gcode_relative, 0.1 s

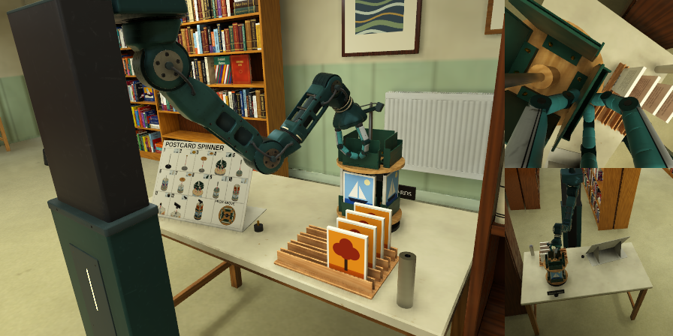R 585 -225 985, 9 -25 -96, -100 -5 -8, 16, tips 0 -25 153, 10 6 149, -10 6 149. Base. Camera -429 -679 1333, 71 62 -32, 64 -77 -8

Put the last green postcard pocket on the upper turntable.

G91 G1 X-0.1 Y0.0 Z0.3 A0.0 B0.0 C0.0 S42.1
M100 (thumb) 0.0 -5.2 0.4
M100 (index) 6.3 3.2 0.9
M100 (middle) -5.9 3.2 0.9
